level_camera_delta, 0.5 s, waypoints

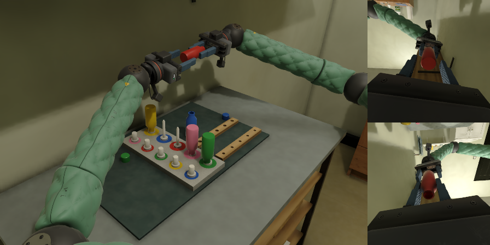R 46 314 974, -67 7 -74, 74 17 -65, 36. L 6 317 929, 67 -7 74, -74 -17 65, 58. Base. Camera 610, 1 51 86, 100 -1 0

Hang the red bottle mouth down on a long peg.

R500499500500500500497 L515499516500500500500 B500500501
